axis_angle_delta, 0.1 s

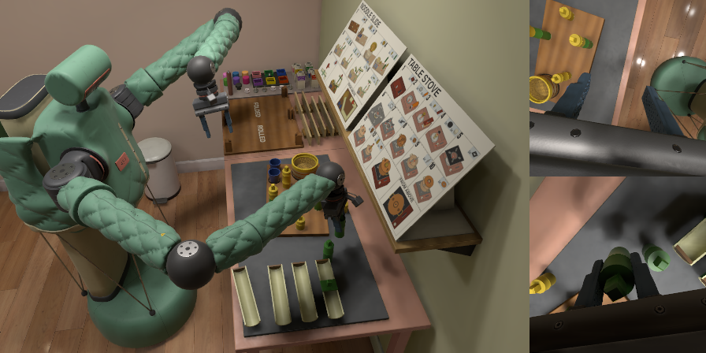R 927 -208 147, 23 -6 -97, -37 -93 -2, 32. L 520 -24 394, 20 -22 -96, -97 -15 -17, 66. Camera 769 -1113 1155, -7 75 -66, 100 6 -4

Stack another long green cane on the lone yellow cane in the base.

right position: -3.9 3.1 1.6; rotation: -0.10 0.60 0.79 1.9; gripper: 2.3
left position: 0.0 0.0 0.0
